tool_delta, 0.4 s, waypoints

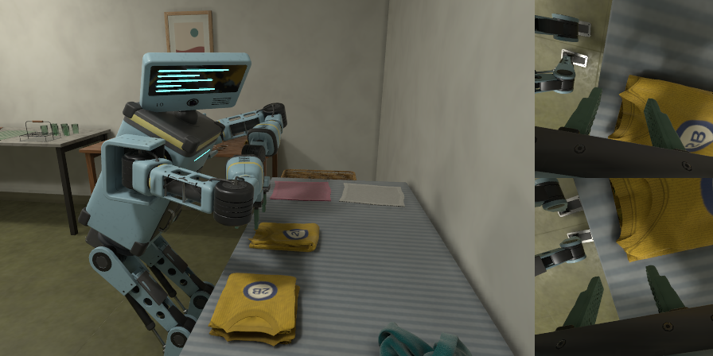R -75 521 1183, 1 100 -1, 99 -1 -15, 55. L -51 521 1338, 1 100 -1, 99 -1 -15, 55. Base. Camera 1388, 0 29 96, 100 1 0

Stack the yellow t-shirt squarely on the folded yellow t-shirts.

R504537532495500500500 L501537532495501500500
